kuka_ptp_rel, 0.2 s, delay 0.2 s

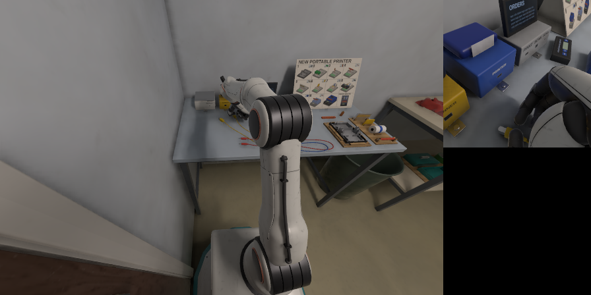R joints -8 28 84 -50 54 93, 801 25 18, 34 26 -90, 34 -93 -14, 0, tips 25 52 154, 26 83 156, 9 62 105, -14 57 94, -30 56 85. Torso joints 346. Base. Camera 21 152 562, 68 -4 -73, -5 -100 0

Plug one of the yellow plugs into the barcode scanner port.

PTP_REL {A1 0.01, A2 0.03, A3 0.02, A4 -0.01, A5 -0.07, A6 0.07}
SET_thumb({thumb_x 0.5, thumb_y 2.1, thumb_z 0.1})
SET_index({index_x 0.2, index_y -1.6, index_z 0.1})
SET_middle({middle_x 0.8, middle_y -0.1, middle_z -0.2})
SET_ring({ring_x 0.1, ring_y -0.2, ring_z 0.7})
SET_little({little_x -0.3, little_y 0.7, little_z 0.4})
